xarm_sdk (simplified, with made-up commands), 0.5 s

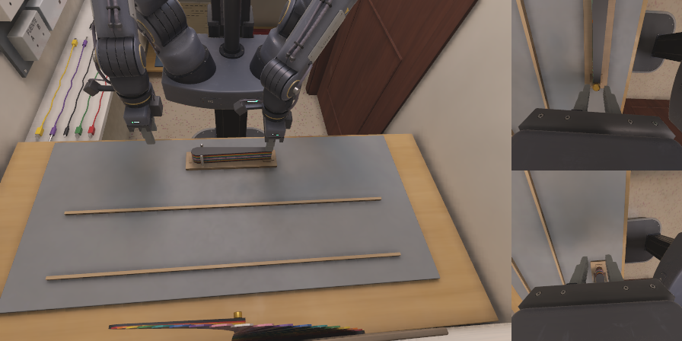R 384 -221 972, 0 0 -100, -100 0 0, 32. L 382 88 918, 0 0 -100, -100 5 0, 25. Base. Camera 857 -36 1552, -52 10 -85, 8 99 7
right.set_servo_cartesian([383.8, -221.4, 971.5, -179.9, 0.1, -89.8])
right.set_gripper_position(249)
left.set_servo_cartesian([382.0, 87.9, 917.8, -180.0, -0.1, -92.6])
left.set_gripper_position(193)
base.move(0.0, 0.0, 0.0)

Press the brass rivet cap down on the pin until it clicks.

right.set_servo_cartesian([383.5, -221.7, 971.4, -179.8, 0.1, -89.9])
left.set_servo_cartesian([382.2, 87.8, 917.6, -179.9, -0.1, -92.6])
left.set_gripper_position(0)
base.move(0.0, 0.2, 0.0)
